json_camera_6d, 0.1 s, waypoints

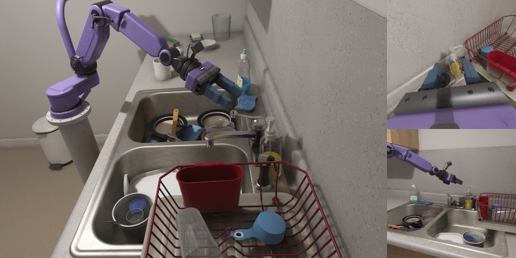R 102 -87 773, 79 56 -25, -57 51 -64, 52. Camera 756, -9 -81 -57
{"arm": {"position": [0.102, -0.087, 0.773], "rotation": [0.233, -0.647, -0.726, -0.569, 0.514, -0.641], "gripper": 0.052}}

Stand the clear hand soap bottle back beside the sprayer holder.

{"done": true}
